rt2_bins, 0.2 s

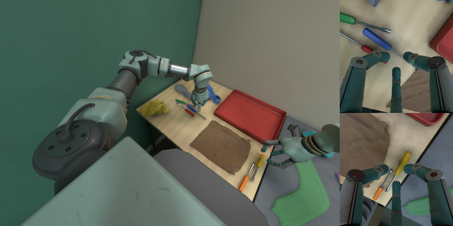R 506 -179 82, 2 21 -98, -14 -97 -21, 34, tips 0 -25 147, 21 12 147, -22 13 146. L 569 217 80, 21 -4 -98, 84 -51 20, 29, tips 0 23 146, 19 -11 146, -19 -11 146. Base. Camera 86 49 592, 49 41 -77, 64 -77 0

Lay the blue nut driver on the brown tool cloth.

0 125 121 121 134 127 134 195 128 128 128 128 128 128 128 128 128 126 140 122 119 124 152 197 128 128 128 128 128 128 128 128 128 128 128 128
